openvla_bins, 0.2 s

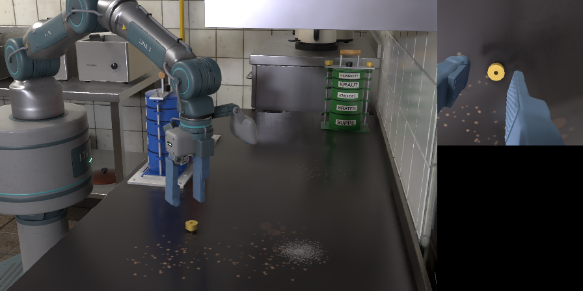R -47 103 1063, -1 94 34, 84 -18 52, 45. Base. Camera 505, 0 -95 -32

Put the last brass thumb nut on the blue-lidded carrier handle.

130 141 130 127 125 127 128 128 128 128
